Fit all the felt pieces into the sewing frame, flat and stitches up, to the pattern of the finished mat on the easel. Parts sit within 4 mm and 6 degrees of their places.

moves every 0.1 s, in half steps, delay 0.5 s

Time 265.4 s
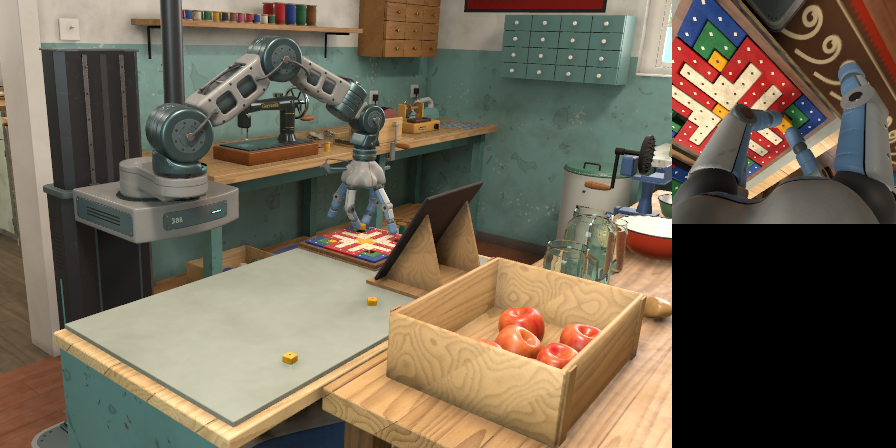C516 R523610650500600500564500577013t500484657i597500656m500515657r403500656e470511616

R500510500
hold
hold
hold
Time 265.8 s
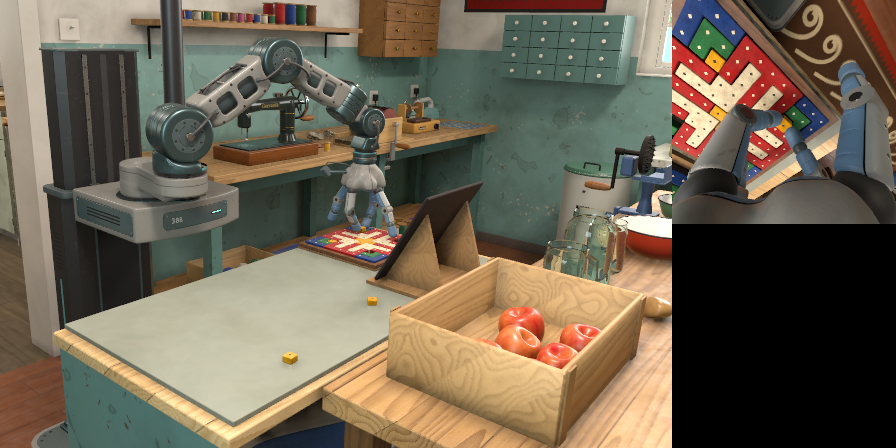C516 R523612650499600500564501577013t500484657i597500656m500516657r403500656e471512616

hold
Rt500503499m500496499
Rt500499500m500499500
Rt500498500m500502500
Rt500496500m500505500
hold
Rt500497500
hold
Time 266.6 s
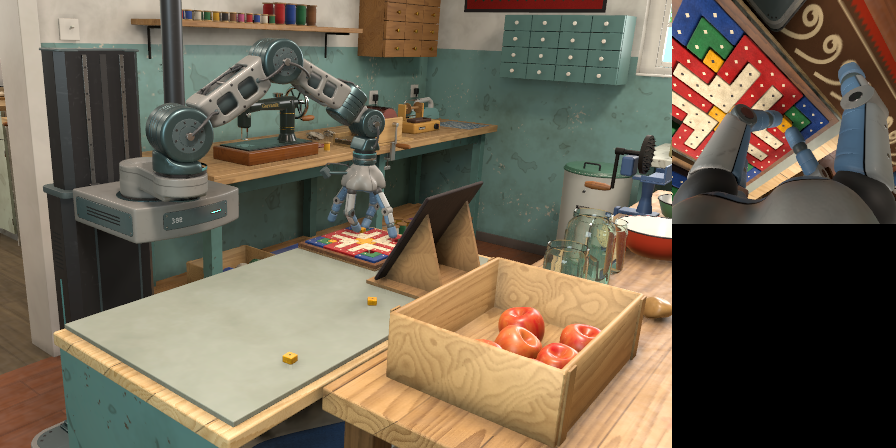C516 R523612650500600500564500577013t500484657i597500656m500515657r403500656e471512616

Rt500498500m500503500
Rt500498500
hold
Rt500498501m500502501
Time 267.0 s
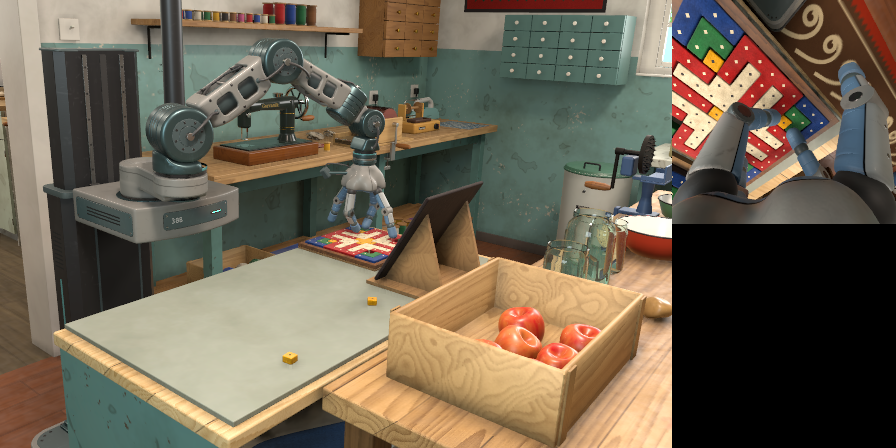C516 R523612650500600500564500577019t500481657i597500656m500518657r403500656e471512616

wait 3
R500498500
R499488494t500497501i508500496m500503501r492500496
R489486470500498500500t500499500i515500491r483500490
R479490437500496500500i517500490m500502500r482500489
R472492407500494500500i516500489r483500489
R471492393500494500500i513500491r489500491
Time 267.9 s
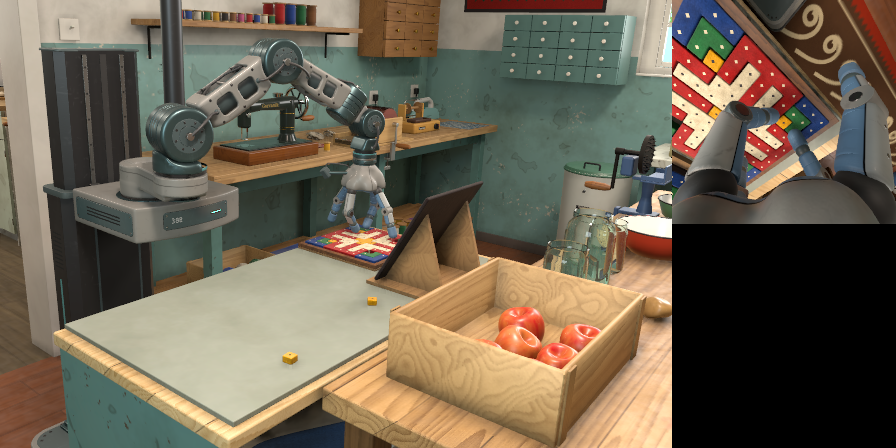C516 R523612650499600500564501577024t500478657i597500656m500521657r403500656e471512616

R470492389500496500500i509500492r491500493
R470494389500496500500i506500495
R470494389500496502500i503500497r497500497
R468494388500496502500e458484439
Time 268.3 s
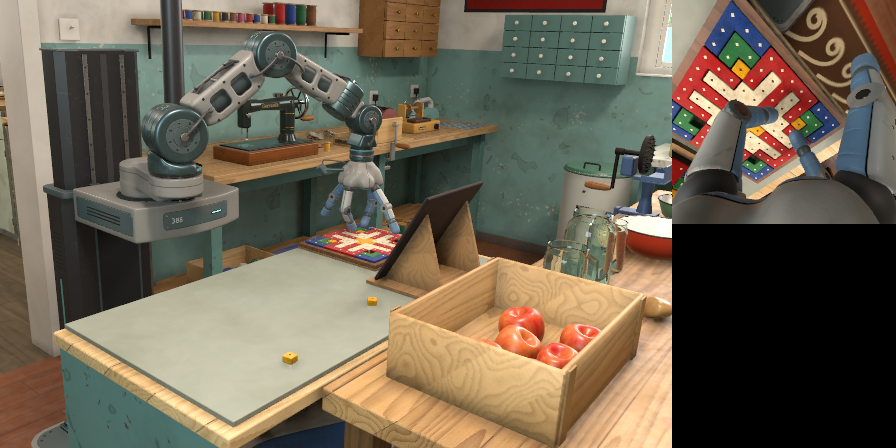C516 R521609641500600500562500578028t500477657i612500648m500524658r387500647e468508612

R466492390i501500499e454486443
R459492391498498500500
R457494392498494500500
R461498391500490502500
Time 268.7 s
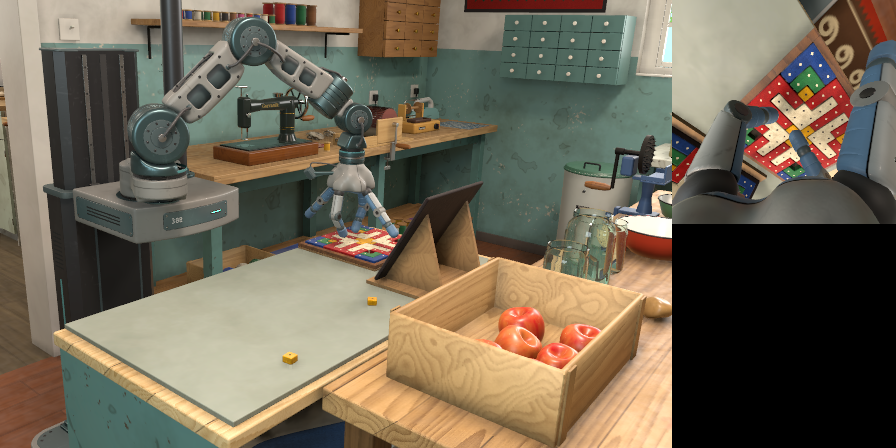C516 R514606618500600500559500581028t500477657i623500639m500524657r377500639e459502598

R478502388500484502500
R500510388498476502500
R528518393498468500500
R550522397500462500500
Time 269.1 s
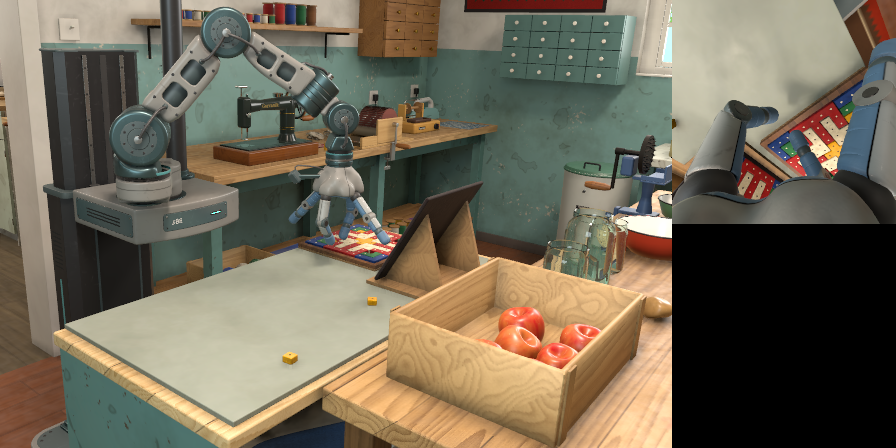C516 R506603595500600500557500582028t500477657i624500638m500524657r376500638e449498586

R565526404500460500500
R573528414498462500500
R571526426498464500500e557554468
R564524439498470498500e548552472
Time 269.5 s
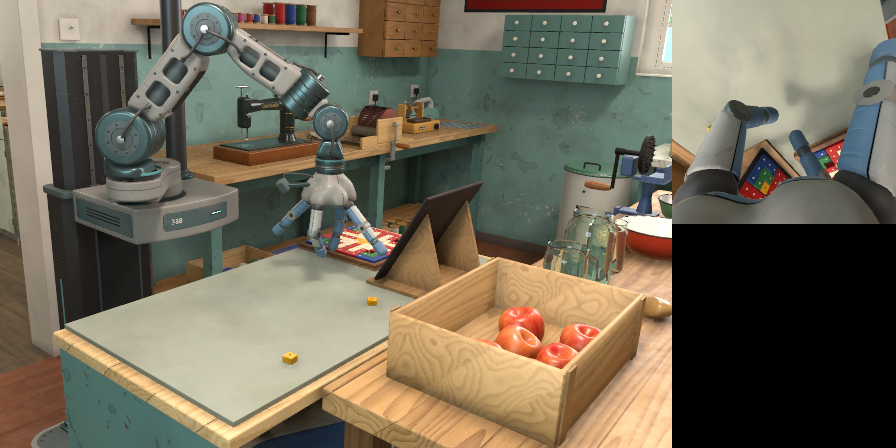C516 R503603572500600500544500590028t500477657i624500638m500524657r376500638e444497576

R547520454498478498500
R534516472498486498500
R519510487498492498500
R507506497
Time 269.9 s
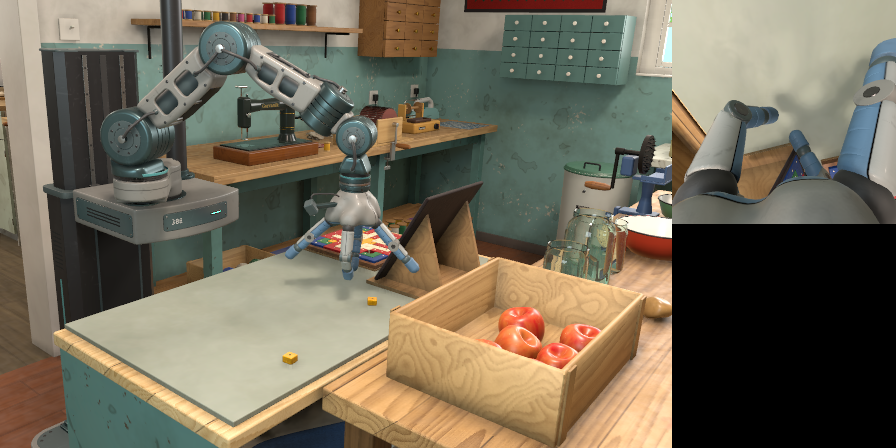C516 R516607553499600500518500598028t500477657i624500638m500524657r376500638e455505567

hold
hold
hold
hold
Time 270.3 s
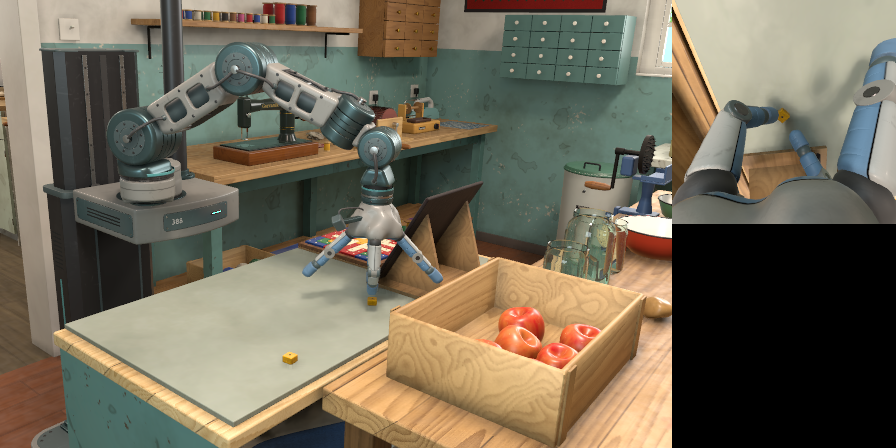C516 R525610544499600500503500600028t500477657i624500638m500524657r376500638e463514562

R498520502500502500500
R498534502500504500500
R498538500500504500500
R500530500
R500520500
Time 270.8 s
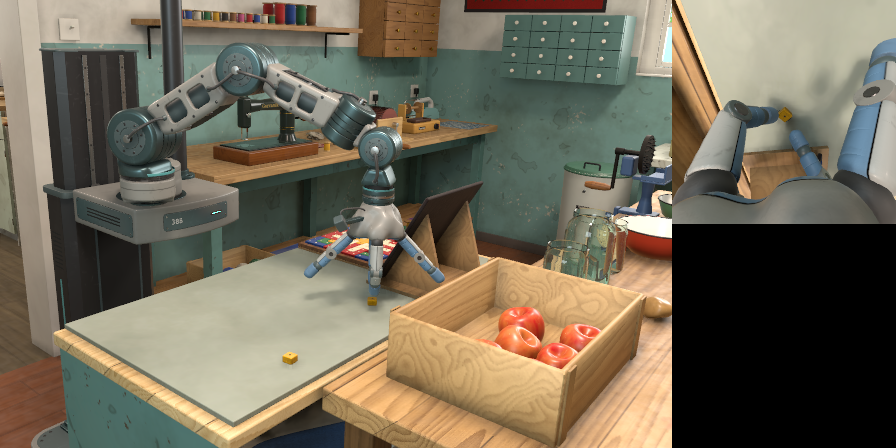C516 R526610544500600500502500600028t500477657i624500638m500524657r376500638e463514562

hold
hold
Rt500505500m500495500
hold
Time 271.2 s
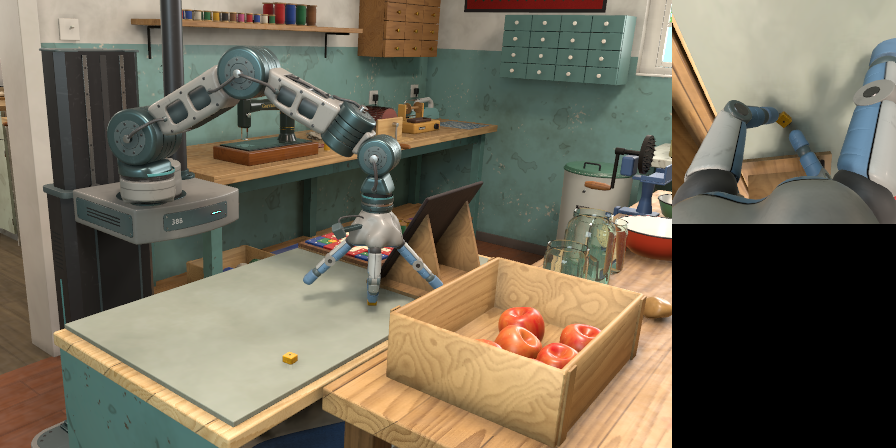C516 R525614544500600500504500600028t500477657i624500638m500524657r376500638e464516562

Rt500505500
Rt500505500m500495500
Rt500505500m500495500
Rt500505500m500495500
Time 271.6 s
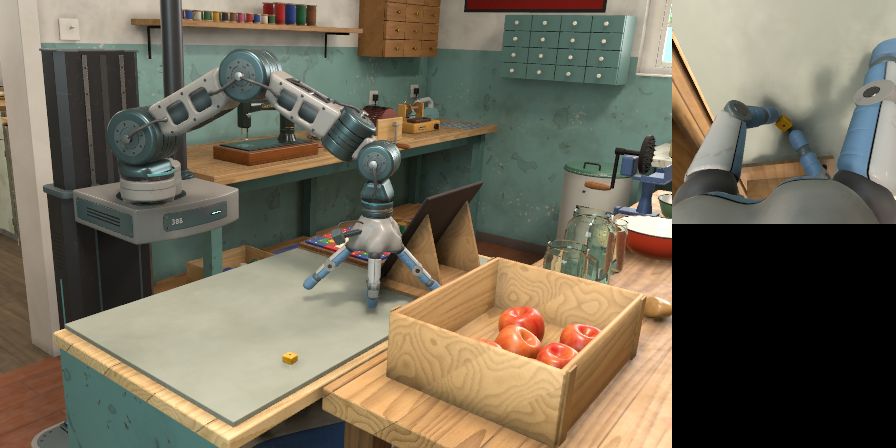C516 R525616544500600500505500600028t500477657i624500638m500524657r376500638e465517562

Rt500502499m500497499
Rt500504497i497500503m500493496r502500502
R500506500t500506496i493500506m500490494r506500506
R500498500m500491495r507500506
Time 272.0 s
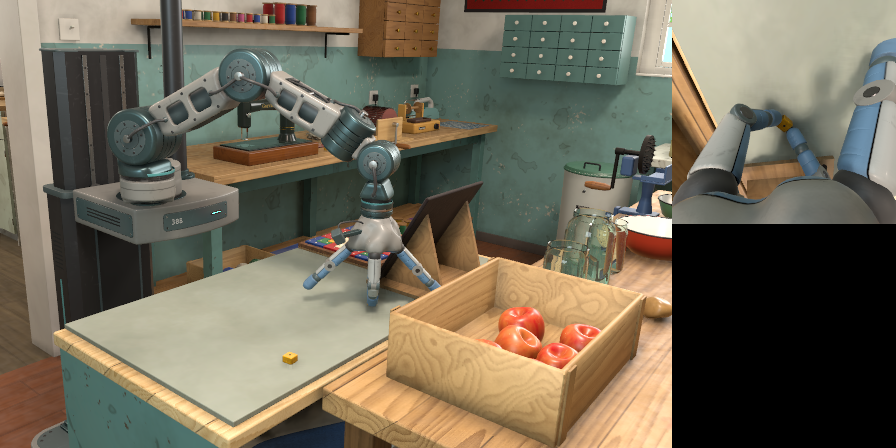C516 R525616544500600500505500600016t500483658i624500638m500518657r376500638e465516562

R500486500t500507497i493500505m500490495r508500506
R500472500i493500505r507500506
R500466500i493500505r507500505
R500476500i493500505r507500505
Ri493500505r506500504
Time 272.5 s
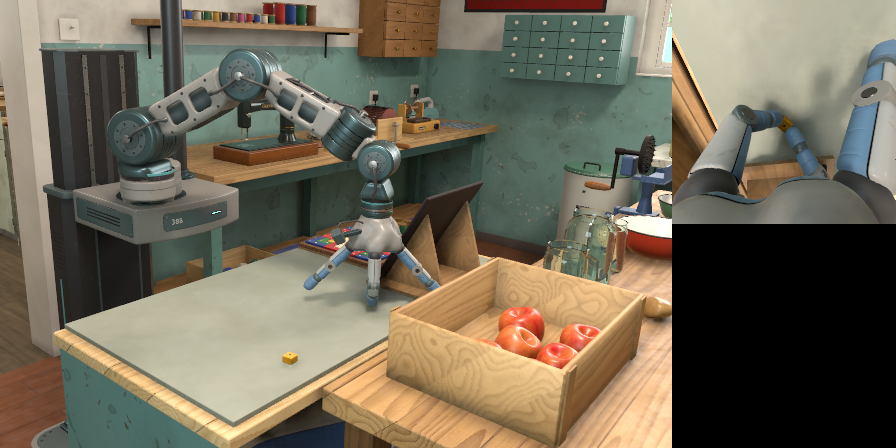C516 R525616544500600500505500600013t500485657i621500640m500517657r378500640e465516562

Ri493500504r506500504
Ri493500504r505500503
hold
R487502506500498500500i494500503
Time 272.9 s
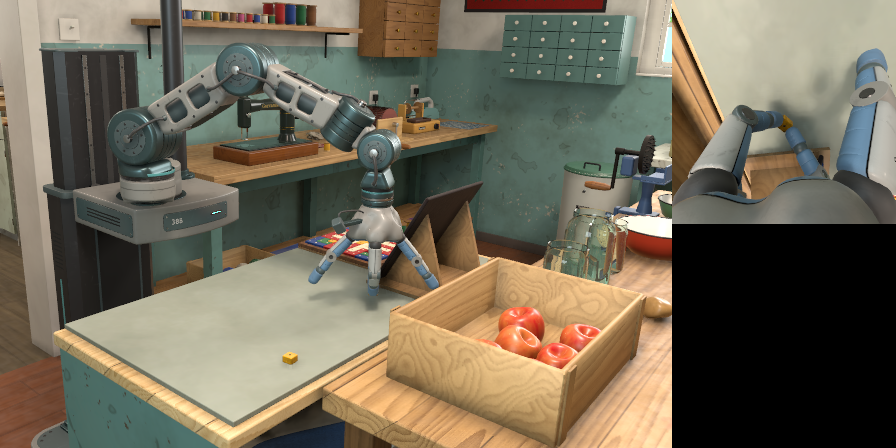C516 R525610544500600500505500600012t500485657i613500647m500517657r387500647e463513563

R461492511500492500500i495500503r502500501
R431482520500488500500
R409474528500484500500
R403472541500480500500i499500500r502500501
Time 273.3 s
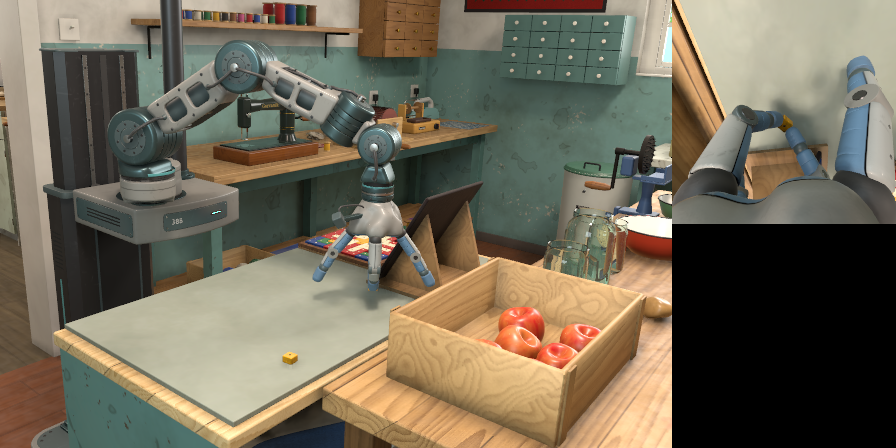C516 R525609544500600500505500600012t500485657i605500652m500517657r394500652e463513563

R405474553500476502500
R440486572502472502500
R493504590502466502500e493494535
R538520601502462502500i499500500r502500501
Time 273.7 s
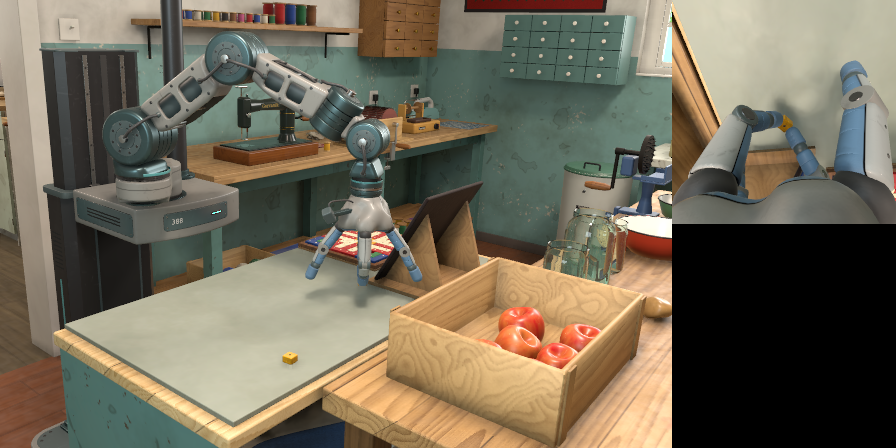C516 R518606546500600499500501600012t500485657i599500655m500517657r397500653e456508564

R556528602500462502500
R559530598500460502500
R559530598502460500500
R559528598502460500500
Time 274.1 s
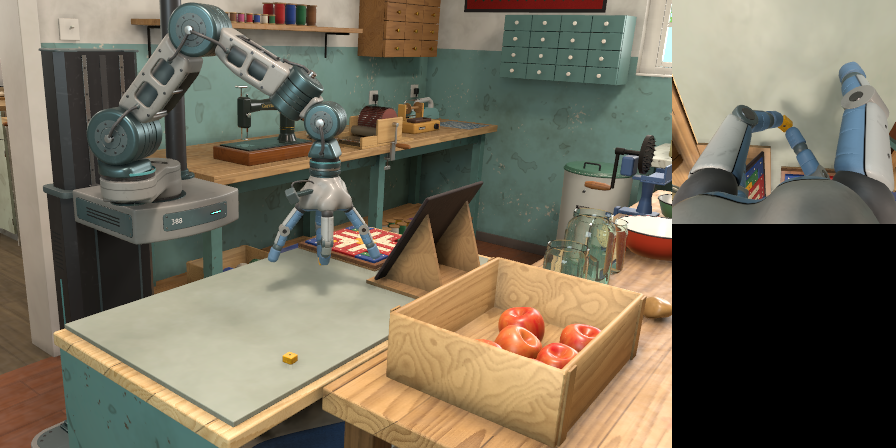C516 R500600557501600499483501599012t500485657i598500656m500517657r398500654e440497569

R557526598500460498500
R552524593500462498500e548528548
R545522586500468498500e543528545
R534518569500476500500e532524536
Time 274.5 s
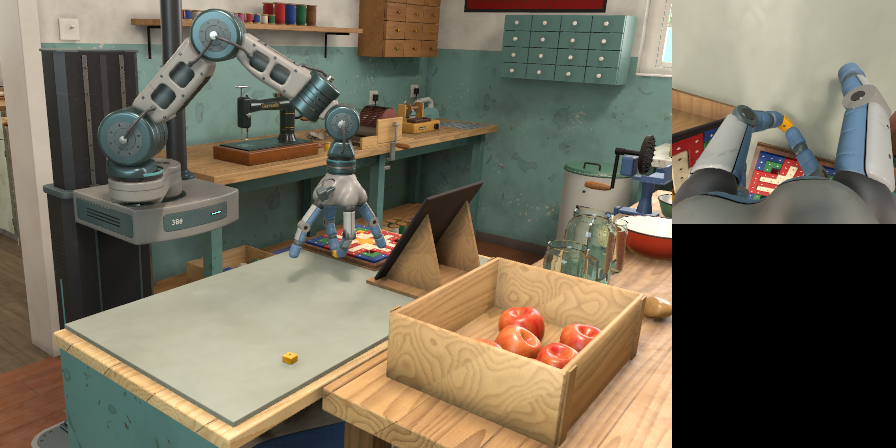C516 R510604578500600499457501590012t500485657i597500656m500517657r399500655e449500578

R523512551500482498500
R513510529500490498500
hold
hold
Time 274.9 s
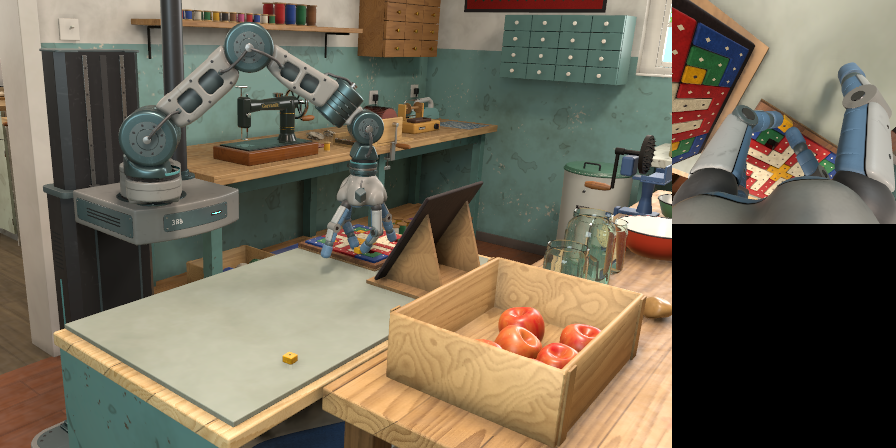C516 R522608598500600500433500574012t500485657i597500656m500517657r400500655e461505588

R498506500
R500506502
hold
hold
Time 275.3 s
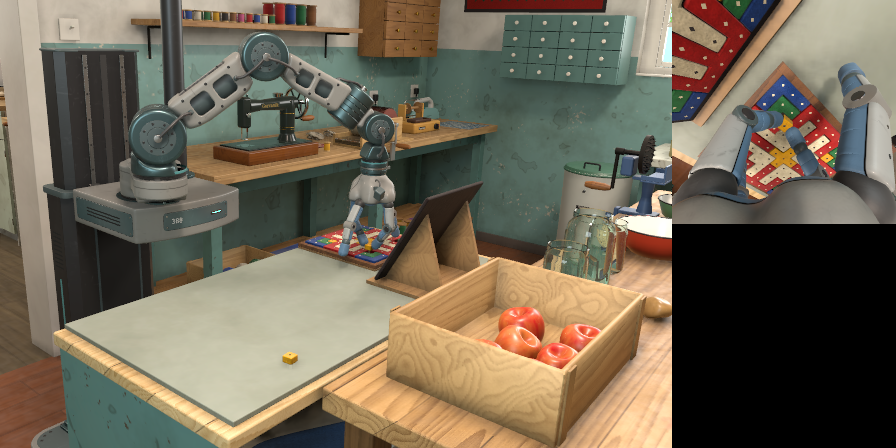C516 R527610609500600499423501564012t500485657i597500656m500517657r400500655e467509594

hold
R500508500502498500500
R500510500
R500514498
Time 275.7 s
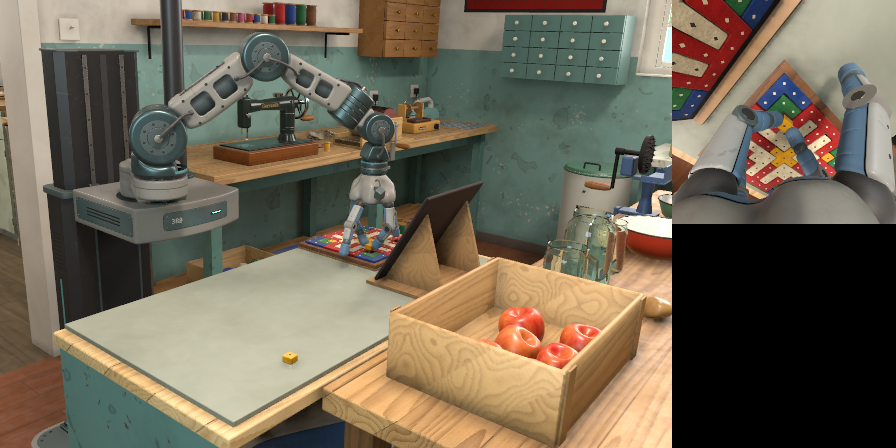C516 R527610609500600499423501564012t500485657i597500656m500517657r400500655e467509594

R500516500
R500516500
R500512500
hold
Rt500505498i501500500m500491496
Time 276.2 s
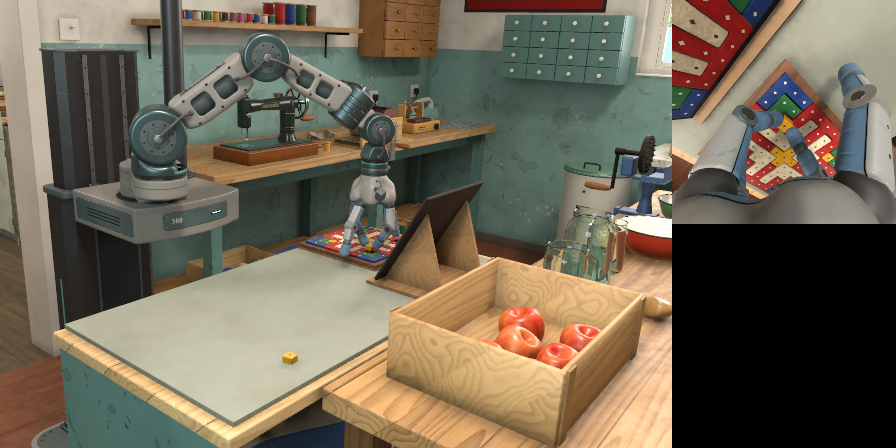C516 R527610610500600500423500563012t500485657i597500656m500517657r400500655e467509594

Ri504500498r499500499
Ri505500498r498500498
Ri506500497r497500498
hold
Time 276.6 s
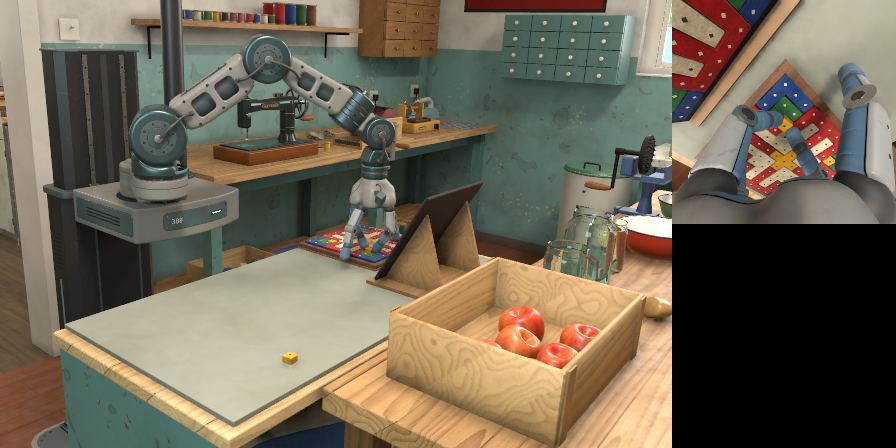C516 R528612609500600500423500563012t500485657i597500656m500517657r400500655e468510594

Ri503500498r497500499
hold
hold
Rt500503499m500496498
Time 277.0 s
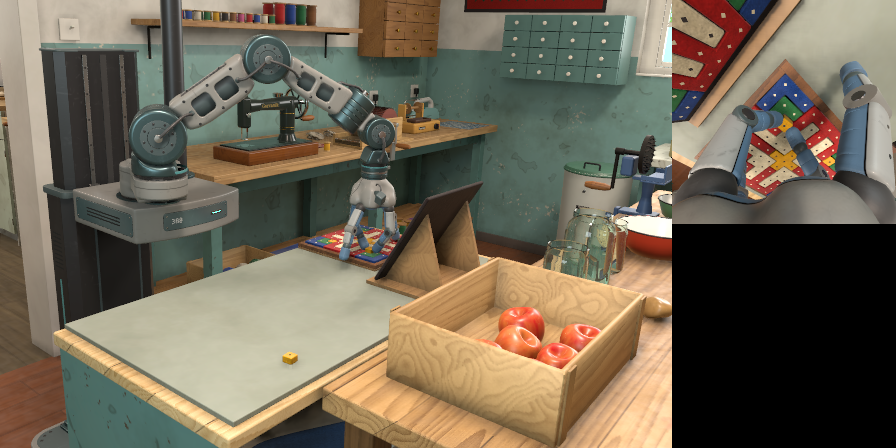C516 R528612609500600500423500563013t500485657i600500654m500517657r399500654e468510594

Rt500501500i499500501m500499500r501500500
Rt500498500m500502500
R500506500500500502500t500495500m500504500
Rm500504500
hold
Rt500498500m500501500
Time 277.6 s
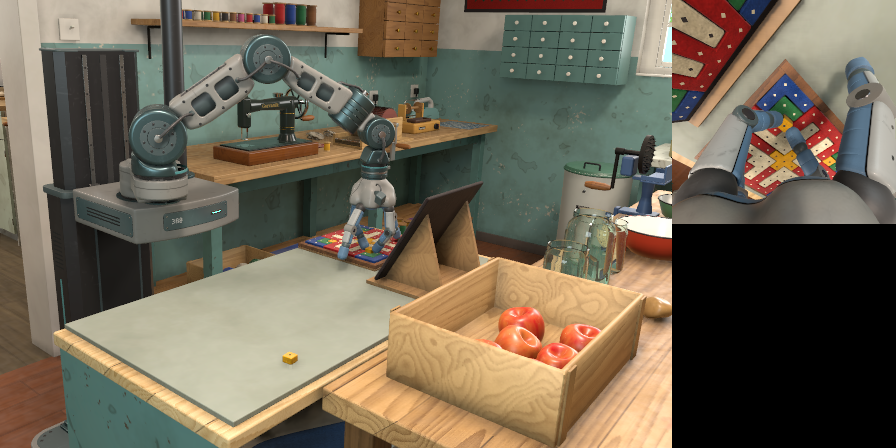C516 R528612609500600500423500563013t500485657i604500652m500517657r395500652e468510594

hold
hold
hold
hold
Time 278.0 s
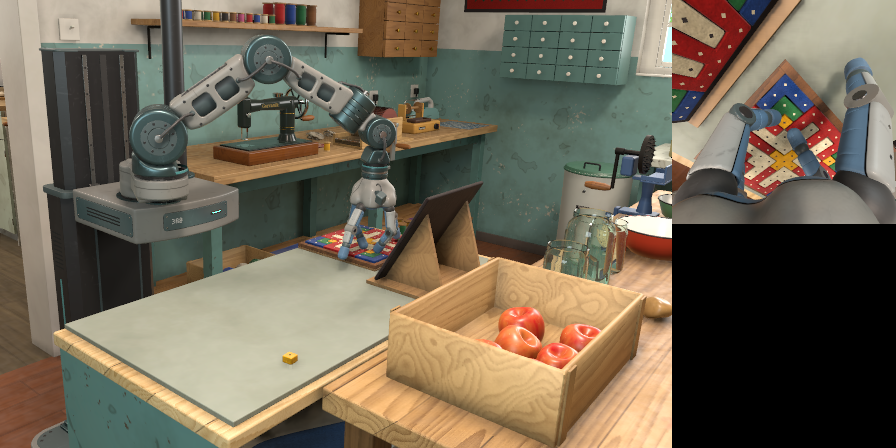C516 R528612609500600500423499563020t500481657i603500653m500520657r396500653e468510594

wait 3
R500498500
R497488495500502500500t500497500i505500497m500502500r495500497
R485490473500510500500i513500492r489500493
R469496447500518500500i514500490r487500492
R455498423500526500500i514500490r488500492
R448496409500530500500r490500492
R445496404500530500500i506500494r493500494
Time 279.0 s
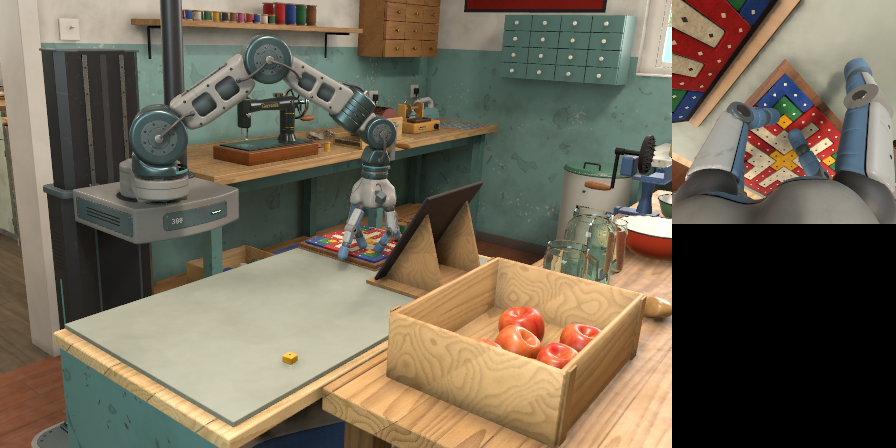C516 R528612609499600500423499563023t500479657i603500653m500521658r396500653e468510594

R444496406500530500500i504500496
R446494409500532500500r497500497
R446494409500532502500e445486457
R449494405500532502500i501500499
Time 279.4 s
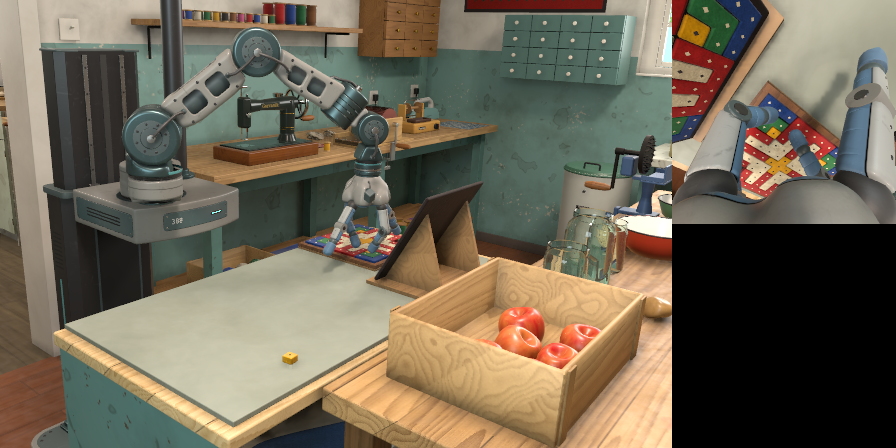C516 R522609600500600500431500572027t500476657i617500644m500523658r384500645e462506589

R449494403500532500500
R453496402500534500500
R457498401500534502500
R466504398500534502500
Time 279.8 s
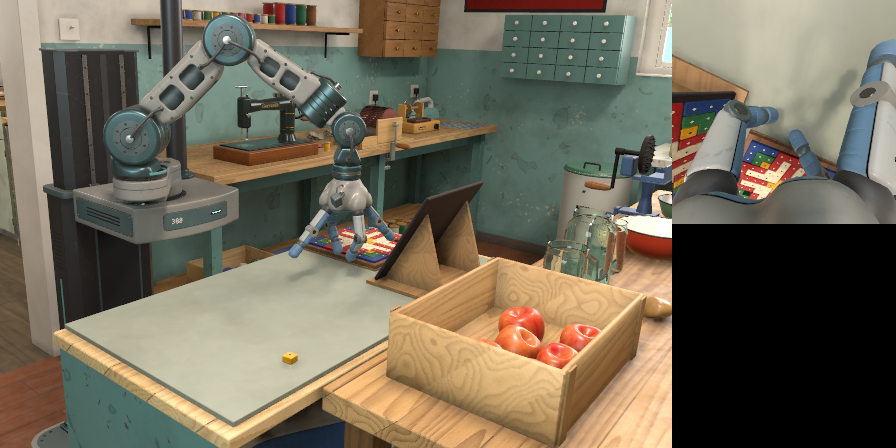C516 R510607580500600500448500586028t500476657i623500639m500523658r377500639e451501579

R475510396500536500500
R481514393500536500500
R488514392500536500500
R493516393498536500500
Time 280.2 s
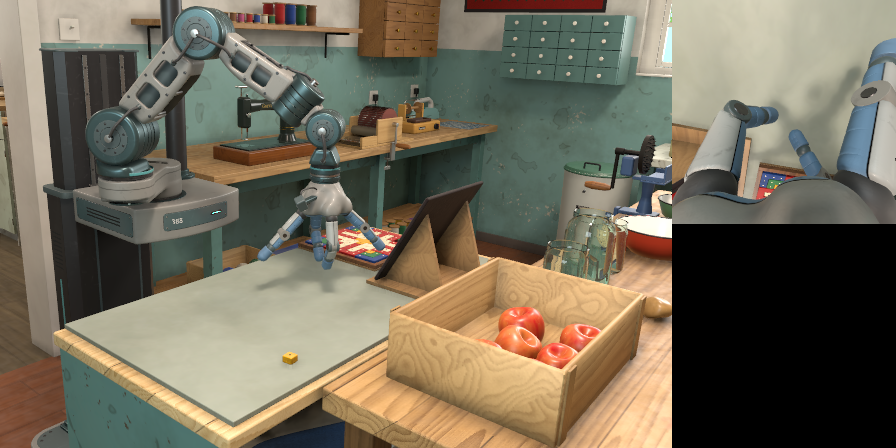C516 R499605560501600501470500595028t500476657i624500638m500523658r376500638e441499570

R496518391498536500500
R496518391498536500500e508538449
R496518391498536500500
R494516391500536500500
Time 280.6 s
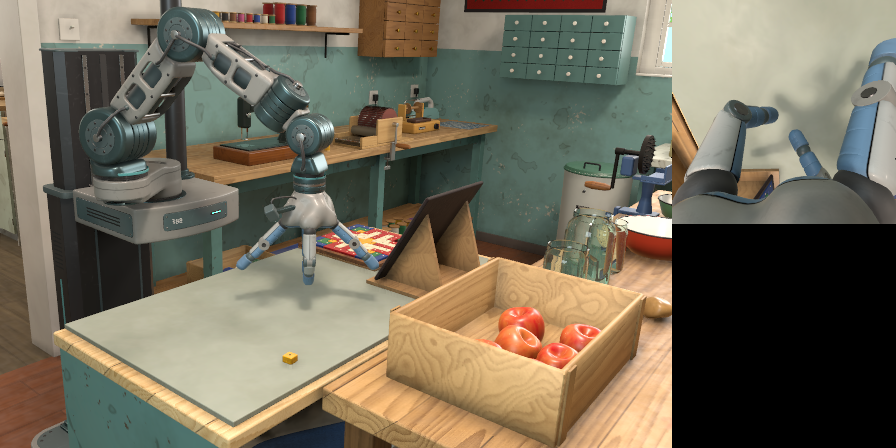C516 R493605539500600501496499600028t500476657i624500638m500523658r376500638e438500560

R493514393500534500500
R496514404498530500500
R495512418498526500500
R497510440498520500500
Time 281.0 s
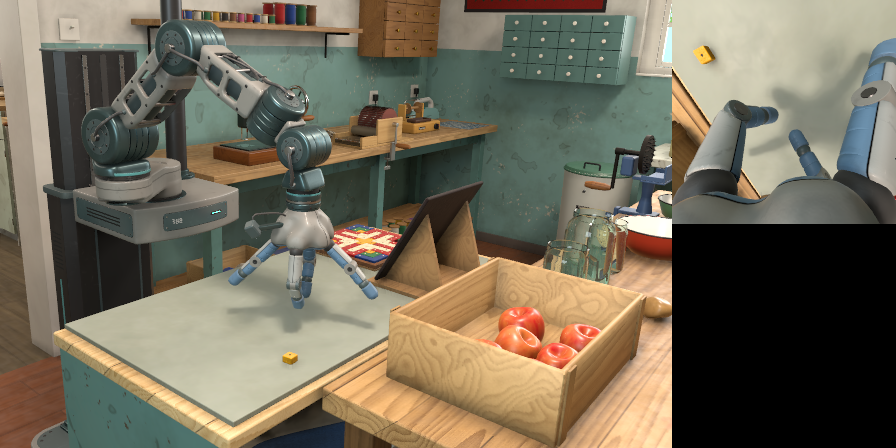C516 R492607516500600501522499598028t500476657i624500638m500523658r376500638e440506550

R497510459498514500500
R500508480
hold
hold
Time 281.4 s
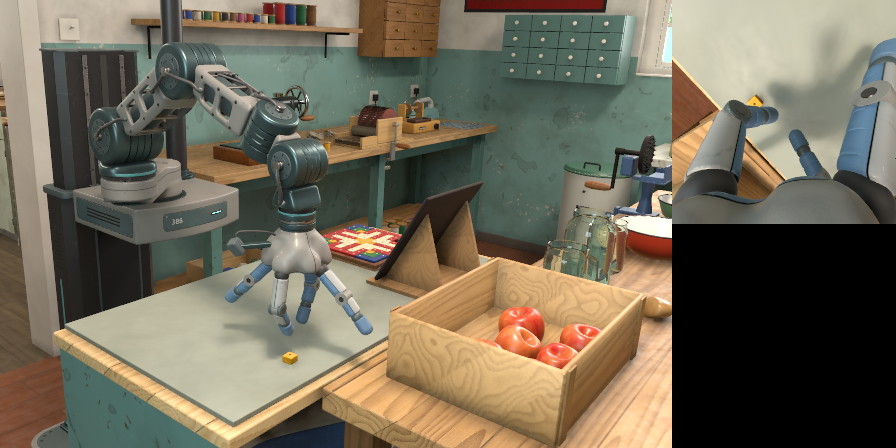C516 R491609494500600501545499589028t500476657i624500638m500523658r376500638e442515538

hold
hold
R498514498
R496522497
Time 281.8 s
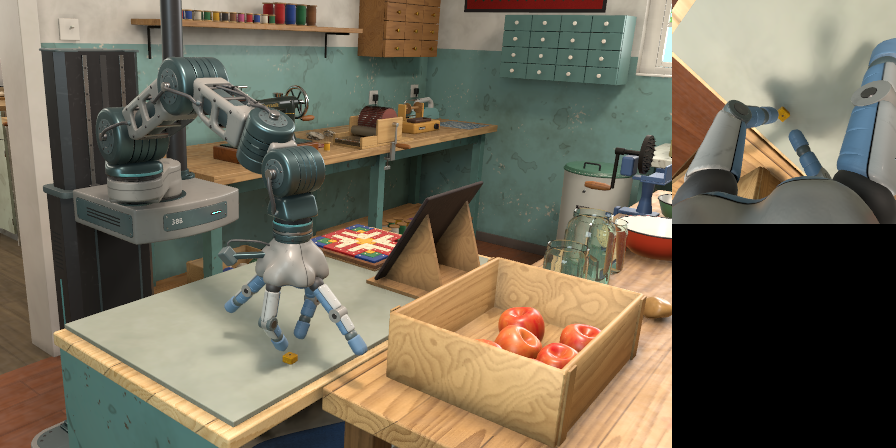C516 R490610485500600501554499584028t500476657i624500638m500523658r376500638e444520534

R498530498
R500532498
R500528500
R500520500
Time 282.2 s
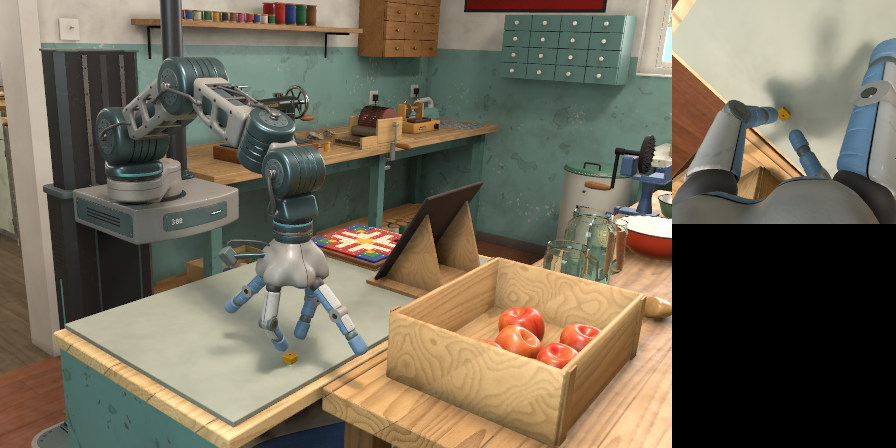C516 R490610485500600500554500584028t500476657i624500638m500523658r376500638e444520534

hold
hold
R500506500t500505500m500495500
hold
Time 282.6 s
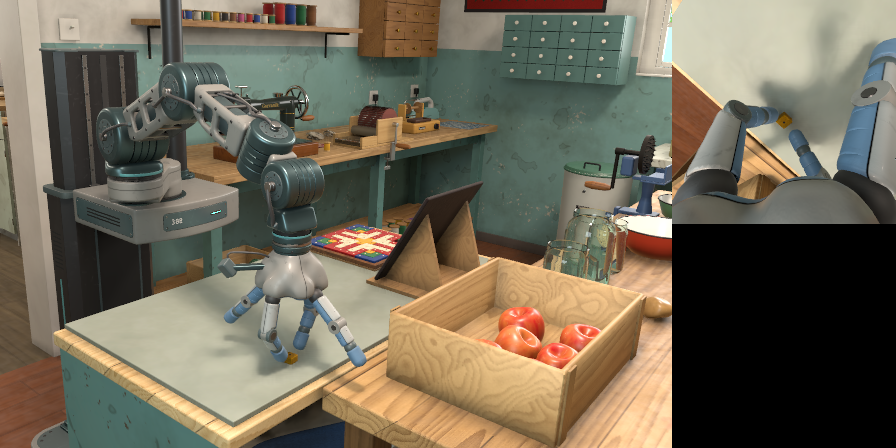C516 R490615484500600500554500584028t500476657i624500638m500523658r376500638e444522533

Rt500505500m500495500
Rt500505500m500495500
Rt500505500m500495500
Rt500505500m500495500
Rt500502499m500496498r501500501
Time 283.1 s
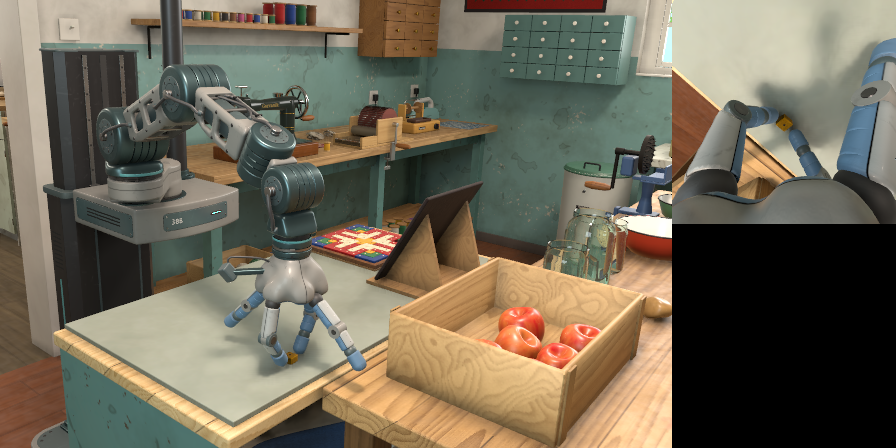C516 R490616484500600500554500584026t500477657i624500638m500522658r376500638e445523533

Rt500505497i497500502m500491495r504500503
R500506500t500505496i493500506m500490494r507500506
R500498500t500507497m500489495
R500486500t500507497i493500505r507500505
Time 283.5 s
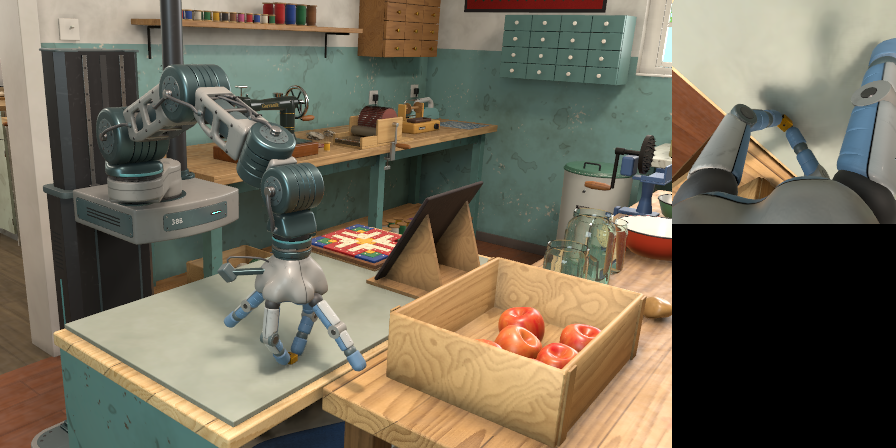C516 R490616484500600500554500584015t500483658i624500638m500517658r376500638e445523533

R500472500i493500505r507500505
R500466500i493500505r507500505
R500478502i493500505r507500505
R500494500i493500505r507500505
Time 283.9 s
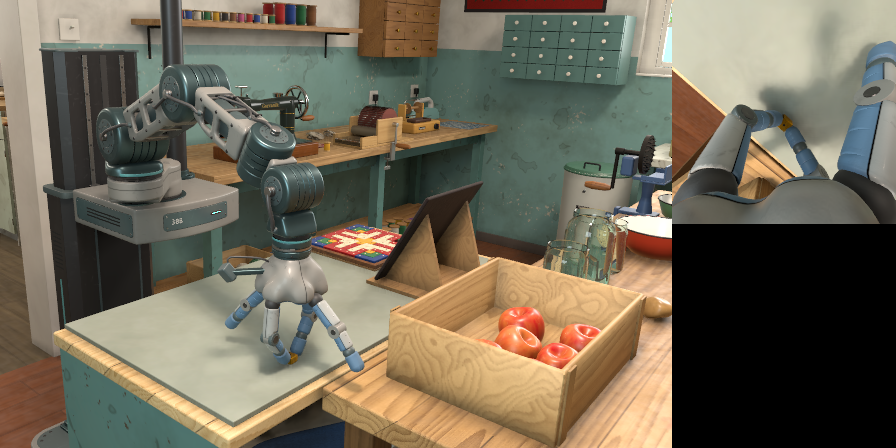C516 R490616484500600500554500584013t500484657i620500642m500516657r381500642e445523533

Ri493500504r507500504
Ri493500504r507500504
Ri494500504r508500504
R501504514500496500500i493500503
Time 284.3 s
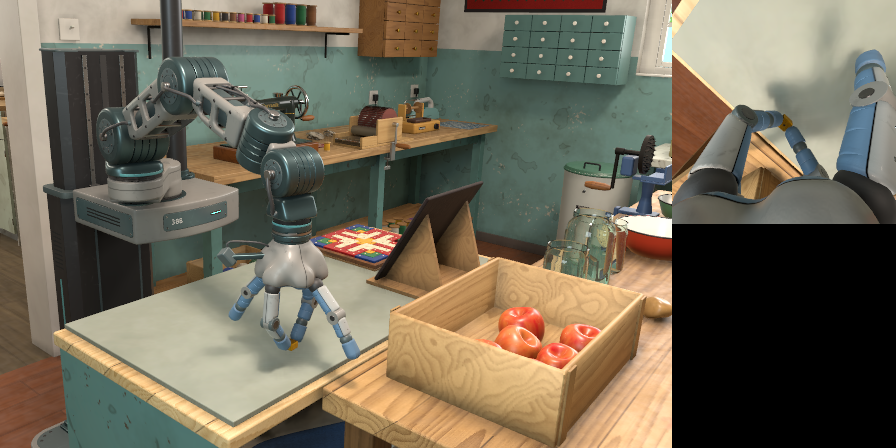C516 R490609484500600500554500584012t500484657i612500648m500516658r388500647e444520534

R503500541500486500500i496500502r505500503
R505494572500476500500e483466536
R507490595500468500500i498500501r502500501
R506488609500464500500
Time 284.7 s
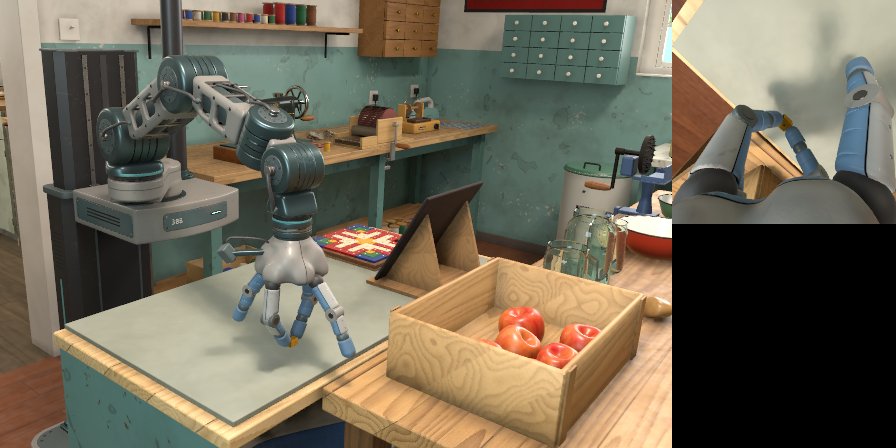C516 R490609484500600500554500584012t500484657i604500653m500516658r396500652e444519534

R509490614502462500500
R509490614502462500500
R508492611502462500500
R508494611502460500500
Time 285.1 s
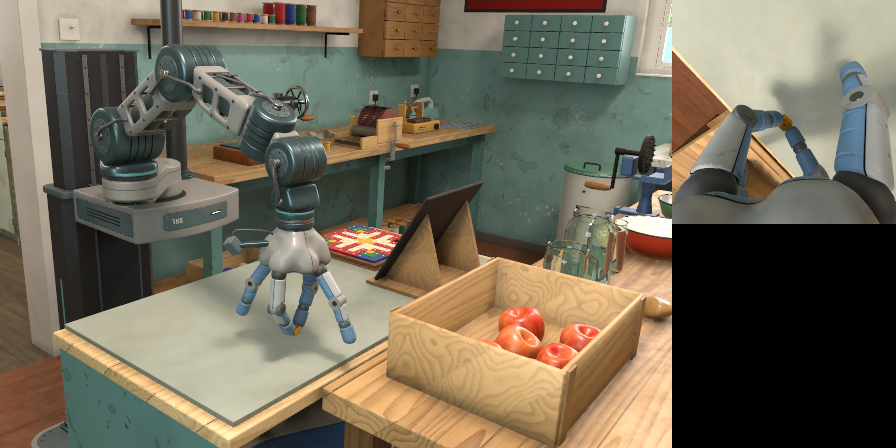C516 R490607494500600500543500590012t500484657i599500655m500516658r402500656e442515538

R509496614502460502500
R514498612500462502500
R520502613500462500500
R528506613502462500500
